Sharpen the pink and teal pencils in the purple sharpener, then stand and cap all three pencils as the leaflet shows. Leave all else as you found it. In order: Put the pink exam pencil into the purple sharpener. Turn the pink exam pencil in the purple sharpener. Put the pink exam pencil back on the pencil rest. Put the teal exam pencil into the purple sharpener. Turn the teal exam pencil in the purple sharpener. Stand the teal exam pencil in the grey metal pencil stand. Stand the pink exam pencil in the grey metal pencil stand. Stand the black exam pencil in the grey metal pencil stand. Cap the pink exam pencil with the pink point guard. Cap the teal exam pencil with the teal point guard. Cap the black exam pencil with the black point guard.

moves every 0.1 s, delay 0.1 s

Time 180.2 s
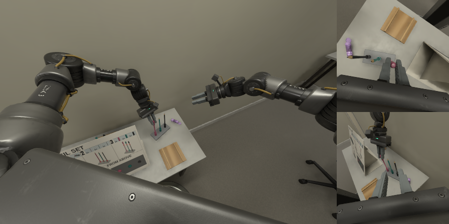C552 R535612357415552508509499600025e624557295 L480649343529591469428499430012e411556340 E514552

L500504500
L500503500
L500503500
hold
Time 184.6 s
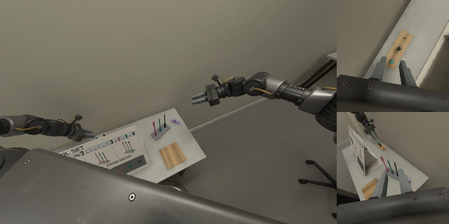C552 R535612357415552508509499600025e624557295 L377670333530590530570500428032e350556275 E514552

hold
hold
L500500500
L500502500
L501505500
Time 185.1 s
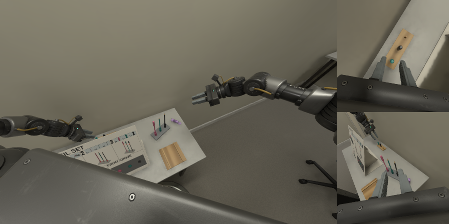C552 R535612357415552508509499600025e624557295 L377670333530591530570500428032e350556275 E514552

L502511500
L503518500499499500500
L503522501
L502523501
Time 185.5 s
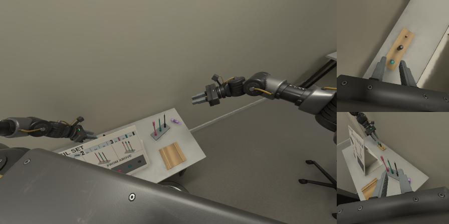C552 R535612357415552508509499600025e624557295 L378674334530591530570500429032e351558279 E514552

L501521500e507514513
L501518499e505513508
L500513499
L500507501
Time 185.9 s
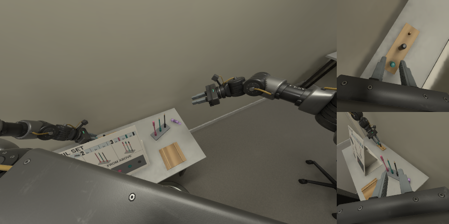C552 R535612357415552508509499600025e624558295 L378683333530591529570500429032e354563284 E514552

L500504500
hold
hold
hold
